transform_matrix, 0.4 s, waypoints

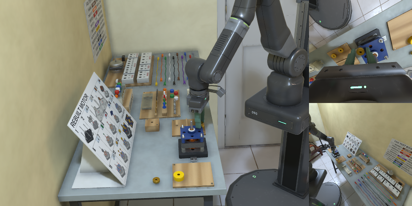R 466 -133 102, 0 0 -100, 93 37 0, 32. Base. Camera 1355 616 826, -58 -66 -47, -71 70 -9
matrix: -0.371 0.929 -0.001 0.466 0.929 0.371 -0.002 -0.133 -0.002 -0.002 -1.000 0.102; gripper: 0.032
base: 0.000 0.000 0.000

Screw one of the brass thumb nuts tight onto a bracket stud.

matrix: -0.915 0.403 0.001 0.466 0.403 0.915 -0.002 -0.133 -0.002 -0.002 -1.000 0.102; gripper: 0.010
